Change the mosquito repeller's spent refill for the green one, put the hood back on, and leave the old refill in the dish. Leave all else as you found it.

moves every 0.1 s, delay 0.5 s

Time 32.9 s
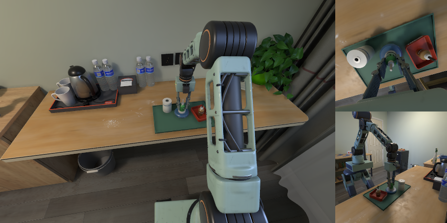C546 R525646399500600500600500507033e533532324

hold
hold
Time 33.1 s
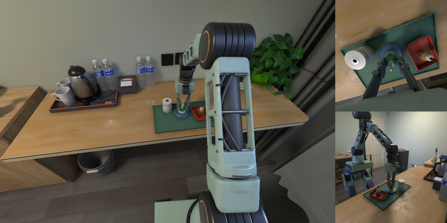C546 R525647399500600500600500507033e533533324

hold
hold
hold
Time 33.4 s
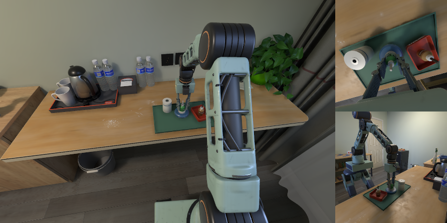C546 R525647399500600500600500507033e533533324

R500495500
R500484500
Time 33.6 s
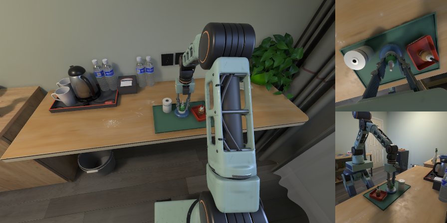C546 R525647399500600500600500507047e533533324

R497471501
R492459503
